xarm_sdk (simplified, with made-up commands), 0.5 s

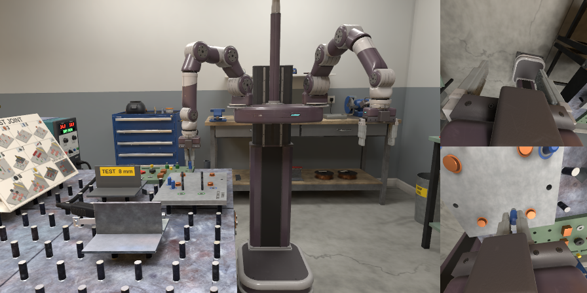R 251 -427 141, 0 -1 -100, 0 -100 1, 15. L 510 283 279, 0 0 -100, 0 -100 0, 94. Base. Camera 1580 -249 481, -98 -3 -19, -3 100 -2
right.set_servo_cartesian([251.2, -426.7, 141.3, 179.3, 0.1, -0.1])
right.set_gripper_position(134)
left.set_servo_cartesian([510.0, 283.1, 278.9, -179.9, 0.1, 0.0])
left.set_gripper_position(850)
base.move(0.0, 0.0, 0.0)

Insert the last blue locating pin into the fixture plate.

right.set_servo_cartesian([354.4, -345.2, 137.0, 179.9, -0.3, -0.2])
right.set_gripper_position(62)
left.set_servo_cartesian([509.9, 283.5, 278.8, -180.1, 0.1, 0.0])
